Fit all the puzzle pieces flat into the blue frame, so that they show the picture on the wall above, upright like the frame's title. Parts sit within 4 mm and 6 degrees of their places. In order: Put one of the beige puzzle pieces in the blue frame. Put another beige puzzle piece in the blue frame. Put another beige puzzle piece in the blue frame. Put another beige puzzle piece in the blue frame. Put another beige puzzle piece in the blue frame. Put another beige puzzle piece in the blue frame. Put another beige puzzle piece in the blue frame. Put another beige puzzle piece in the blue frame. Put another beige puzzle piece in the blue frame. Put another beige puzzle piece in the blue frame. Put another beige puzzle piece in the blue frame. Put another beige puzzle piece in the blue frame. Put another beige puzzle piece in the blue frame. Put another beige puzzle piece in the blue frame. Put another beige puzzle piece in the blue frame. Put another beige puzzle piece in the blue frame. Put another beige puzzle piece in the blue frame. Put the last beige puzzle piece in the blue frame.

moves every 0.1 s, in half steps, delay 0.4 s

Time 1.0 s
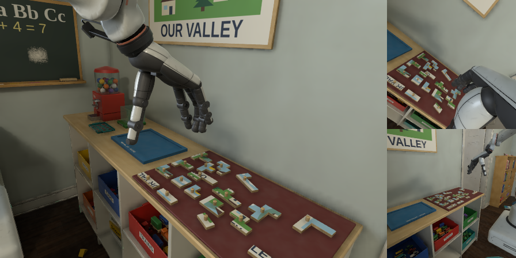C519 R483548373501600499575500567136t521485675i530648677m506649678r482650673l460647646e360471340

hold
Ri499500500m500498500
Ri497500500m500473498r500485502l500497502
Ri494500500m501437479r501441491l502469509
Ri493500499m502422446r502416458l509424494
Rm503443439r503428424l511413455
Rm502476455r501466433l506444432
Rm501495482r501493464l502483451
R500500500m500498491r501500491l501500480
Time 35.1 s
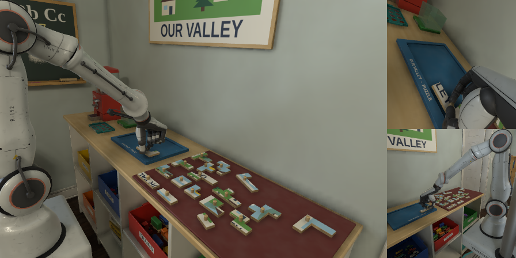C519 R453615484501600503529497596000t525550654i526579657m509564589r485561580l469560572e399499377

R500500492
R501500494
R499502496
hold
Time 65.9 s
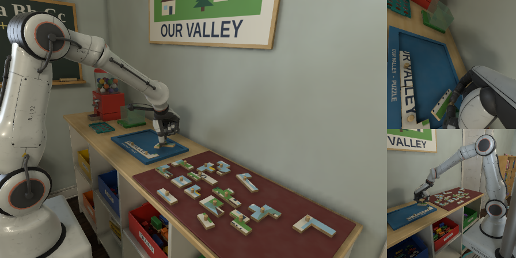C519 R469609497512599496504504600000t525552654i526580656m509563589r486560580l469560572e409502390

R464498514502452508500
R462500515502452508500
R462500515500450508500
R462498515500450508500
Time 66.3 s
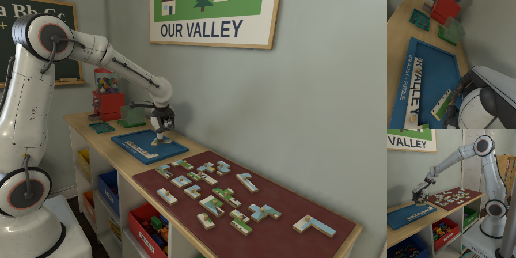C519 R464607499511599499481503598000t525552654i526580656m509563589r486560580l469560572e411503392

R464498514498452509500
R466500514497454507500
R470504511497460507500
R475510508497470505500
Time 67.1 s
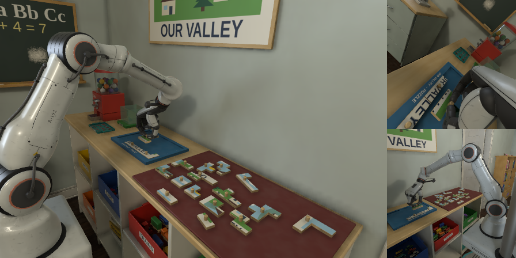C519 R449608506502600502421501561000t525552654i526580656m509563589r486560580l469560572e421512409

R502510498
hold
hold
hold
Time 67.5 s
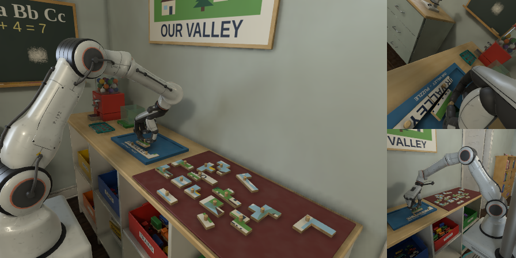C519 R447614507501600501417500556000t525552654i526580656m509563589r486560580l469560572e422514412

R499500496503502503500
R500502498503504505500
R500508498
R499512496500500502500
R497512497
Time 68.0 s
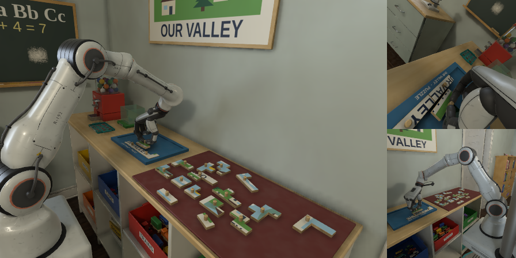C519 R447615507500600501418500557000t525552654i526580656m509563589r486560580l469560572e423514412

R497508497
R495504495
R497500495
hold
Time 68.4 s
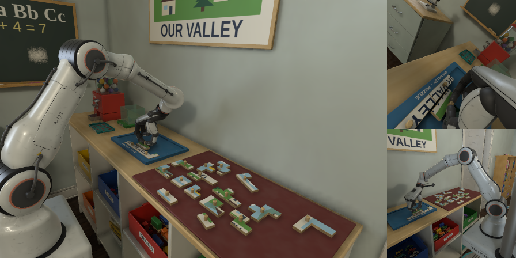C519 R447617507498600502419497558000t525552654i526580656m509563589r486560580l469560572e424515413

R499500496
hold
hold
Rt501504499i501496498
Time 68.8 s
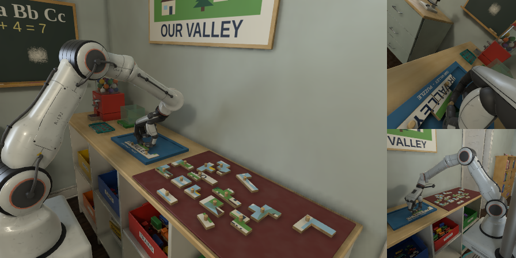C519 R446618507497600502419497558000t525552654i526580656m509563589r486560580l469560572e424515412

Rt500501500i500499500
R500498498t500499500i500501500
R500496498t500499500
R500496498t500498500i500502500
R500492498t500500499i500499500
R500482498t500497500i499503500
R502470498t500496500i499505500m500499506r500499502l501498504
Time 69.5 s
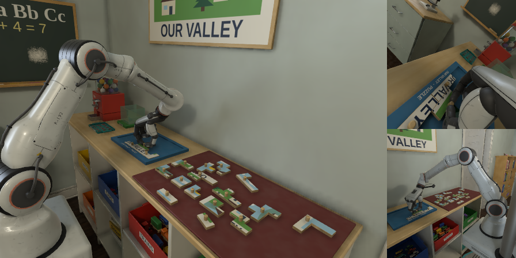C519 R446618506497600502419497558000t524551654i526581656m509563589r486560580l469560572e424515412

R503460493m500498510r500497509l500498504
R508456488500502500500m500498511l501497508
R518464473500504500500i500501500m499500509r500499505l500499505
R532476454500508500500m499500503r500500503l500500505
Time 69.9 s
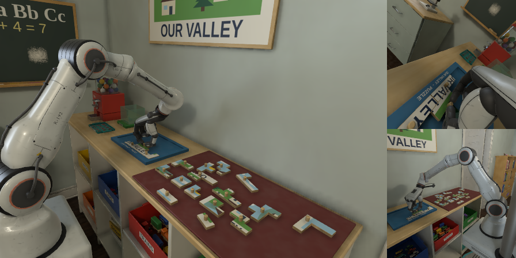C519 R446616506497600502419497558003t524549654i525583656m509563589r486560580l469560572e423514411

R550490431498512500500m500500503r500500503l500500502
R564494413498516500500m500500503l500500502
R575498399498518500500r500500503l501500502
R578498392498518498500r500500503l501500502
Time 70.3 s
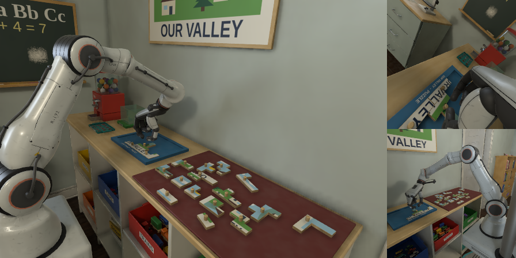C519 R449608502498600503420497560007t524546654i525588657m509561602r486557588l469557580e422511406

R581498389498518498500
R580498391498518498500l500499501
R581500389496520499500l500499501
R583500387496520499500
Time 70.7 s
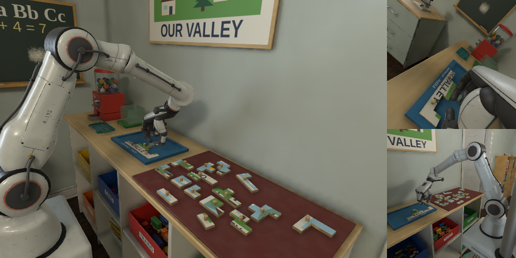C519 R462608486498600503427497568007t524546654i525588657m509561605r486557591l469557582e422508398

R581500389496518499500
R582500391495518497500
R580500393495518497500
R583500389496520499500
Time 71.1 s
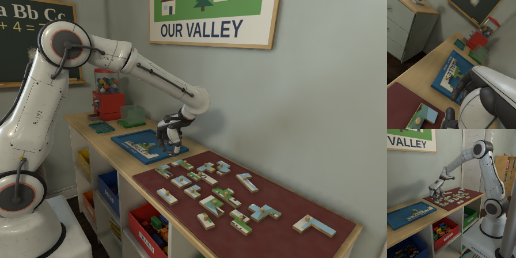C519 R482607459498600503439497579007t524546654i525588657m509561605r486557594l469556584e424505386

R583500389496520499500
R583500389495518497500
R584500391497518497500
R582500391498520498500
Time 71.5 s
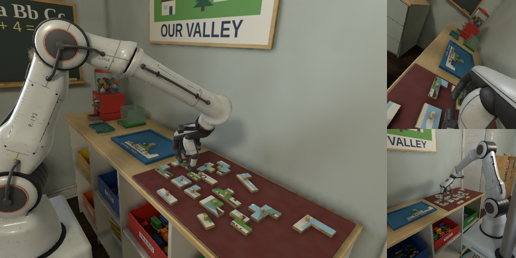C519 R497607438500600502449498586007t524546654i525588657m509561605r486557594l469556584e428506381

R583500389496520499500
R580500393496518499500
R572504403496516499500
R560510421495514497500
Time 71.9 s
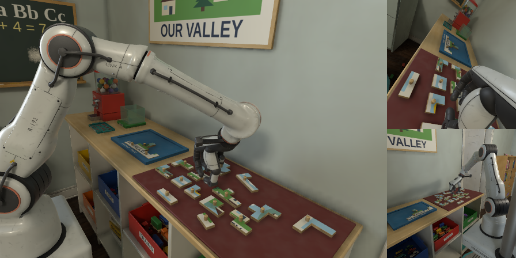C519 R517607411500600501464499593007t524546654i525588657m509561605r486557594l469556584e438510372

R543520445497510497500
R525526466498506498500
R511518485
hold
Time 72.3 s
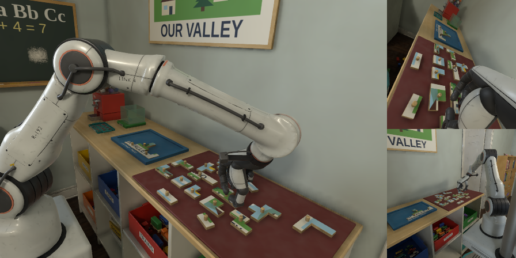C519 R532608391499600500476500597007t524546654i525588657m509561605r486557594l469556584e446515367

hold
R498498500
R498498500500500498500
hold
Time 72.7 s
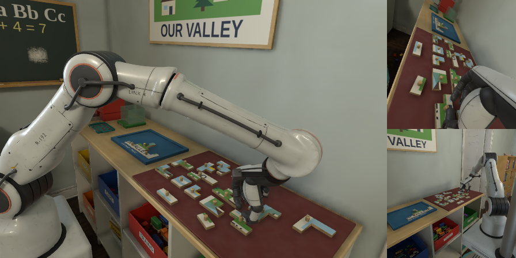C519 R538612382499600499481500598007t524546654i525588657m509561605r486557594l469556584e452520363

R498506500
R498520500
R498526500
R498522500
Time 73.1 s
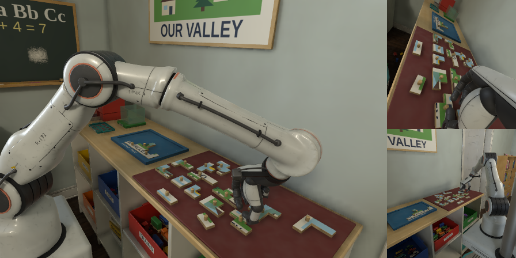C519 R539612382500600499481501598007t524546654i525588657m509561605r486557594l469556584e451519363

R498516500t500505500i500495500
hold
R498502498
R498500498t500503500i501495500
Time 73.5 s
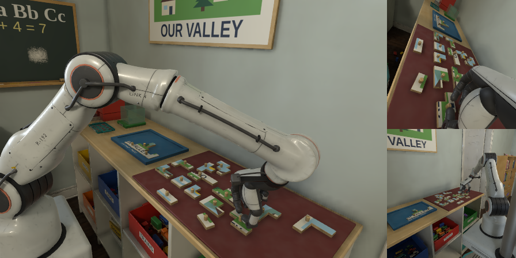C519 R539616382500600499481501598007t524546654i525588657m509561605r486557594l469556584e452520363

Rt500497500i501495500
hold
Rt500500499i500500499
Rt501504499i500499499m500501498r500500498l501500498
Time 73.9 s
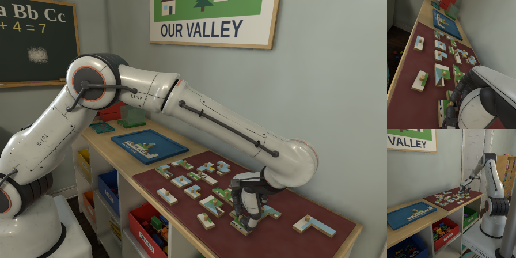C519 R539618382501600499481501598001t524550654i525584657m509561605r486557594l469556584e453521363

Rt501507498i500497498m500500495r500500496l501501496
Rr500500496
Rt500505498i500495498m500500495r500500496l501501496
Ri501495498m500500496r500500496l501501497
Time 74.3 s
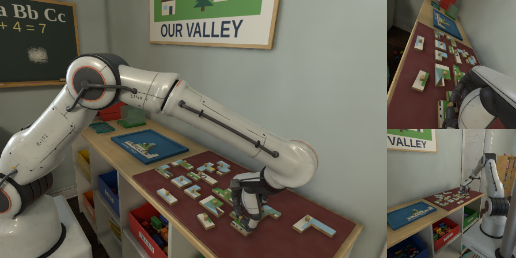C519 R539618382501600499481501598001t524549654i526580656m509561605r486557594l469556584e453521363

Rt500503499i501497499m500500496r500500496l501501497
R497498503t500501500i500499500m500500496r500501496l500501497
Rm500500496l500501497
Rm500501498r499502498
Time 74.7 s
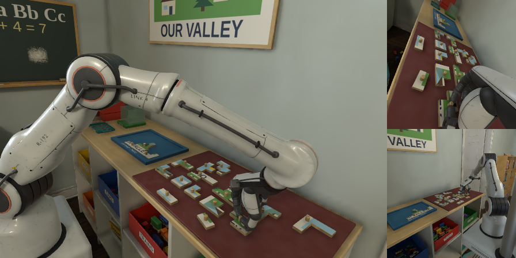C519 R539618382501600499481501598000t525551654i526579656m509562599r486557589l470557580e453521363

Rl500499500
hold
R498498500
R498492500
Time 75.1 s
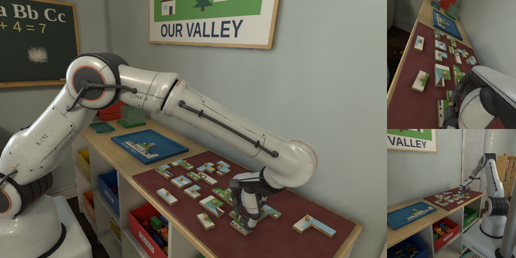C519 R539618383501600499481501598000t524550654i526580656m509562595r486558585l470558576e453520363

R498484500
R498474500
R496468501
R494462508
R488462517
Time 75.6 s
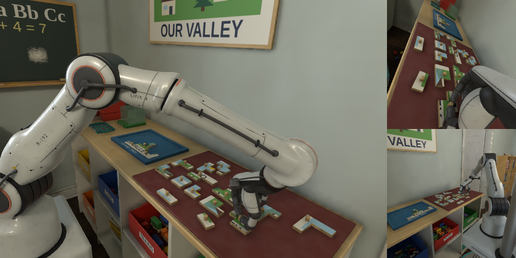C519 R539618383501600499481501598000t524550654i526580656m509563594r486559584l469557576e453520363

R473472535
R459480553
R443490575t500503499i501497499m500500501
R431494592
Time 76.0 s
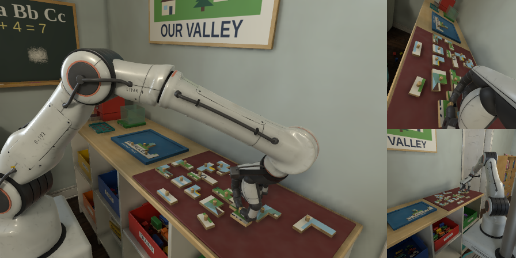C519 R538611384501600499481501598000t524550654i526580656m509563594r486559584l469557576e450518364

R423498602t500504499i501496498m500500499r500501499l501501499
R423498604t500504499m500501497r500501498l500501498
R420498607t500505498i500495497m500501496r500501497
R418496609t501505498m500501497r500501497l500501498
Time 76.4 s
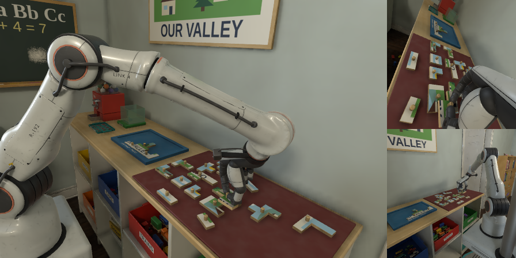C519 R526608400501600498481502598000t524551654i526580657m509563595r486559584l469557576e439510370

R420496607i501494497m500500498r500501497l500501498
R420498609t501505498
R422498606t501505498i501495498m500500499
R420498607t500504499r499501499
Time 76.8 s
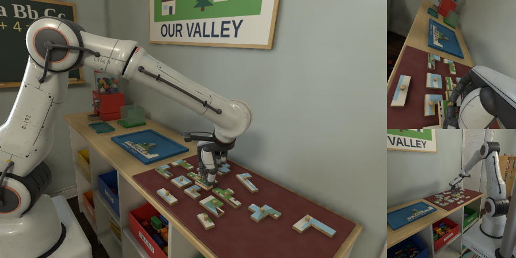C519 R512608420501600498481502598000t524551654i526579656m509564591r486560582l469558574e429506375

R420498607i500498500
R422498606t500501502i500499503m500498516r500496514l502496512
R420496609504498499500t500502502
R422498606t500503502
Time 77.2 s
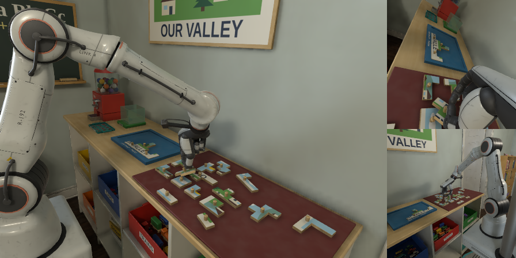C519 R494608444501600498481503598000t525555652i527575654m509563590r486560580l468559572e418502379

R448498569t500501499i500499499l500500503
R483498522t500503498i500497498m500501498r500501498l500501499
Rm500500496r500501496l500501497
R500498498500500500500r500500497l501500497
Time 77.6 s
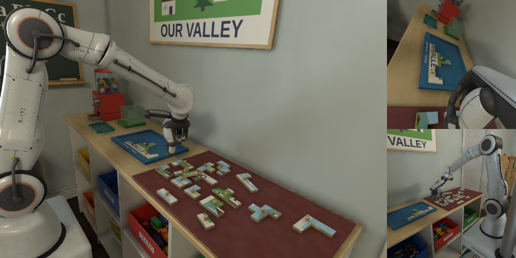C519 R477608468502600498480503598000t524556655i527575657m509561604r486557592l470555583e412501382

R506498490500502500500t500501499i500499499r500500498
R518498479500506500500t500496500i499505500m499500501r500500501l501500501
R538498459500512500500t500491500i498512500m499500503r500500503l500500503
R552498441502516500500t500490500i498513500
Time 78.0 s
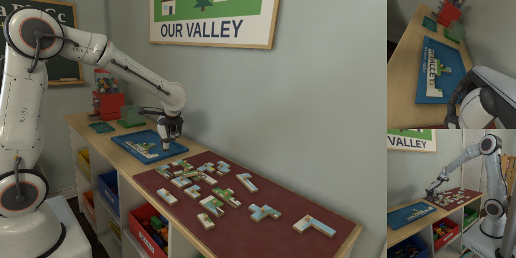C519 R473608474502600498480502598000t524557655i527574656m509562602r486557590l470556582e411501384

R567500425502520500500m500500503r500500503
R575502417500524502500
R573504417500522500500
R563504428500520500500
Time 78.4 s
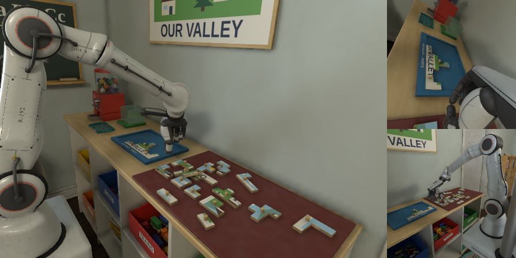C519 R478607468502600498487502599000t524551654i526582656m509562603r486557592l470556583e411501382

R547502446498516500500
R533502464498510498500
R517502478
R506500490498502498500
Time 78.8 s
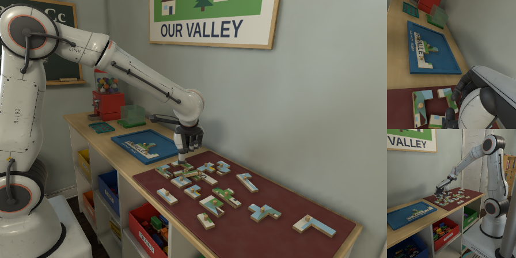C519 R494608451501600500503500600008t524546654i525588656m509562606r486557594l470556584e412501379

hold
hold
R498498500
R494496501497496497500
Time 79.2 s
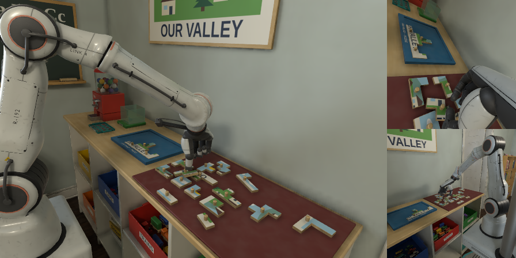C519 R500609444500600500510500600008t524546654i525588656m509562606r486557594l470556584e414501378

R490496502494490491500
R482498502490482484500
R478502503487476480500
R480508503488482484500
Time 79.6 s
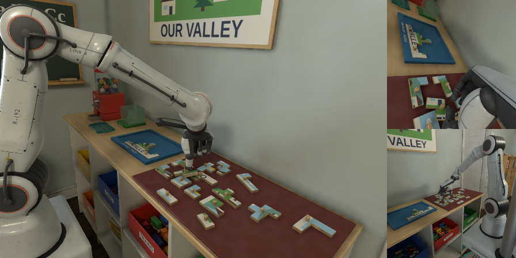C519 R500608444501600498509502600008t524546654i525588656m509562606r486557594l470556584e414501378

R490512502494490491500
R496510499497494497500
hold
hold
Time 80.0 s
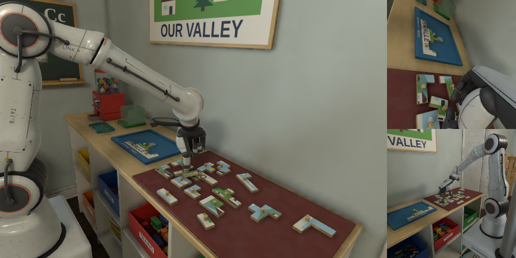C519 R497609444515598491496510599008t524546654i525588656m509562606r486557594l470556584e409500377

hold
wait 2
R500500498
hold
hold
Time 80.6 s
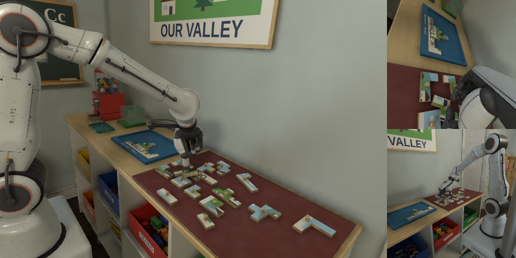C519 R497611444516598490493511599008t524546654i525588656m509562606r486557594l470556584e409500377

hold
R504512499497502503500
R506524499493502504500
R506526499
R503518497
R501514496
R501512496
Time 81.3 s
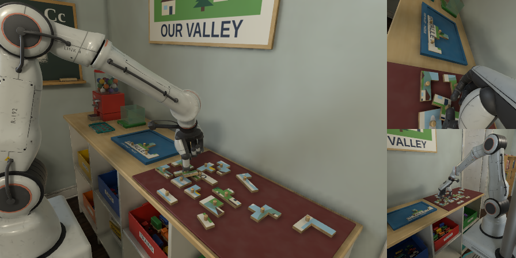C519 R497614444515598487494514599008t524546654i525588656m509562606r486557594l470556584e412500379

R499512496i500500501
hold
R499510496t501499501i500500502
Ri499501503
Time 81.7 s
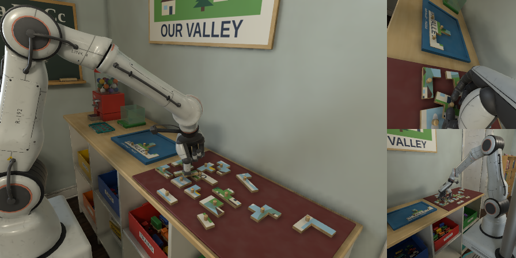C519 R498616444515598487494514599007t524546654i525587655m509562606r486557594l470556584e413501379

R499508496t500500501i499502502
R497502495t501503500i500499501m500500498r500500498l500500499
R497496495t501505499i501497500m500499495r500500496l501500496
R497496497t501506498i501496499r500500496
Rt500505498i500496498m500500495r500500496l501501496
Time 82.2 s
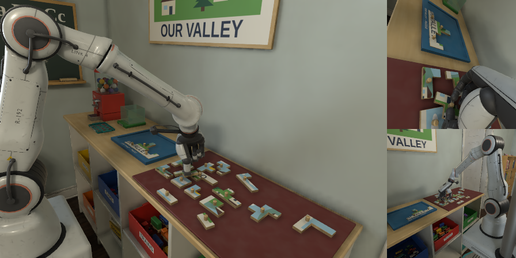C519 R498616444515598487494514599007t524546654i525587655m509562606r486557594l470556584e414501379

Rt500504499i500497499m500500495r500500496l501501496
Rt499498502i499500502m500501505r500500504l500499504
Rt500497502i500502502l500499505
Rt500499500i500499500m500501504r500501503l500500503
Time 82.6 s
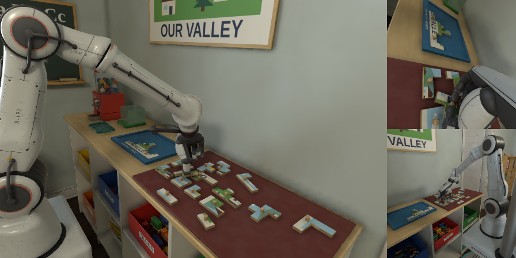C519 R498616443515598487494514599000t525551653i526584655m509561601r486557590l470556581e413501379

Rt501505498i501494498m500500496r500500496l501501496
Rr500500496l501501496
Rm500500495r500500496l501501496
Rt500504499m500500496r500500496l500501497
